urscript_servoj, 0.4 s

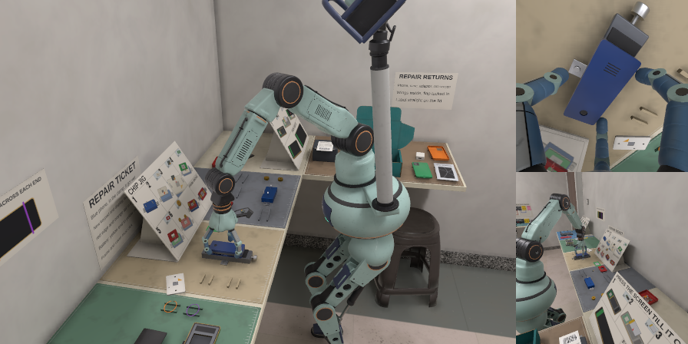R joints -30 40 94 -5 39 -42, 449 274 46, 0 2 -100, 27 96 2, 93, tips 0 -54 147, 47 28 147, -47 27 147. Torso joints 270. Base. Camera 349 1400 897, -1 -89 -45, -100 3 -3
servoj([-0.5160, 0.6962, 1.6326, -0.0829, 0.6856, -0.7261])
rq_move(89)
set_thumb([0.000, -0.054, 0.147])
set_index([0.047, 0.028, 0.147])
set_middle([-0.047, 0.027, 0.147])
set_torso([0.270])
set_base([0.000, 0.000, 0.0000])

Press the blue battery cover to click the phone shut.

servoj([-0.5207, 0.6587, 1.6297, -0.0961, 0.7428, -0.7222])
rq_move(112)
set_thumb([0.000, -0.047, 0.147])
set_index([0.041, 0.024, 0.147])
set_middle([-0.041, 0.023, 0.147])
